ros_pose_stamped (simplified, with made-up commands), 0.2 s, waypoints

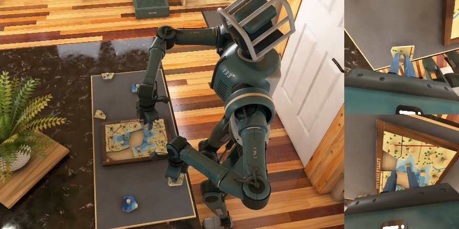R 435 83 71, 1 -1 -100, -58 81 -1, 27. L 316 352 73, 0 0 -100, -36 -93 0, 13. Base. Camera 363 1033 1236, -2 -66 -75, -100 1 2
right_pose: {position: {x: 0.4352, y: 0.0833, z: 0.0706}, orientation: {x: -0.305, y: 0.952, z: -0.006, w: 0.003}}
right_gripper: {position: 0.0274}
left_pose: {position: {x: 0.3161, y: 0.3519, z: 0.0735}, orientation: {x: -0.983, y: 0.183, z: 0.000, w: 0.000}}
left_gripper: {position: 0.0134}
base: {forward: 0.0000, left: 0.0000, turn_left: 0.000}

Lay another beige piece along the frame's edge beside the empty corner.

right_pose: {position: {x: 0.4591, y: 0.0442, z: 0.0766}, orientation: {x: -0.242, y: 0.970, z: -0.011, w: 0.007}}
left_pose: {position: {x: 0.3385, y: 0.3360, z: 0.0805}, orientation: {x: -0.939, y: 0.343, z: 0.000, w: 0.000}}
left_gripper: {position: 0.0002}
base: {forward: -0.0001, left: -0.0002, turn_left: 0.000}
